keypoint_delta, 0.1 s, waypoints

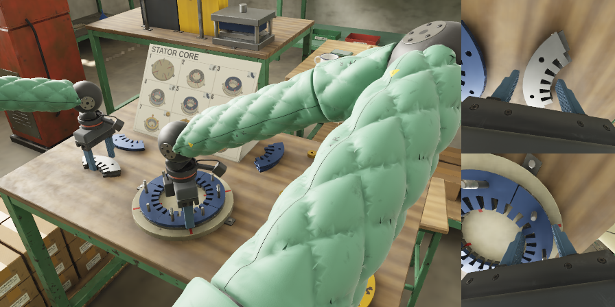R -122 638 694, 0 100 0, 25 0 -97, 49. L -407 654 962, 0 100 0, -49 0 -87, 66. Base. Camera 677, -2 56 83, 100 3 0

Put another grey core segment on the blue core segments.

R500500501502500489497499508 L500500501514501523487501476 B500500499
